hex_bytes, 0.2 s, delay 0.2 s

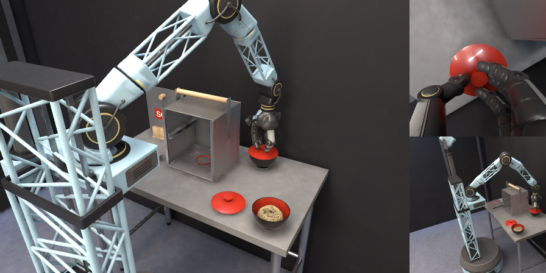R 250 714 1267, -1 100 3, -32 -4 95, 34, tips 0 -26 176, 30 6 176, 0 31 179, -30 7 176. Base. Camera 1561, -1 46 89, 100 2 0

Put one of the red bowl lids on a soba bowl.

7FE809714800800800B498007AD80080087380D80084280080087380D800800800
